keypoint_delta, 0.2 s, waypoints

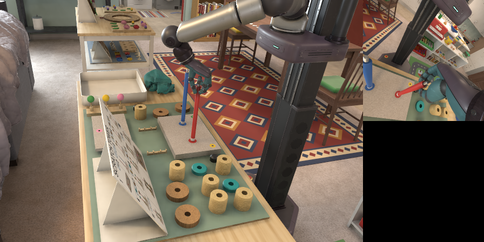R 103 495 1069, 1 100 0, 99 -1 11, 9, tips 11 34 123, 24 62 126, 6 53 123, -10 43 56, -22 41 51. Base. Camera 773, 4 51 86, 100 -8 0

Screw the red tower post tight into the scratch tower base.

R499500503487499492513499512t503491500i500507499m500514501r500498504l500500503 B500500500
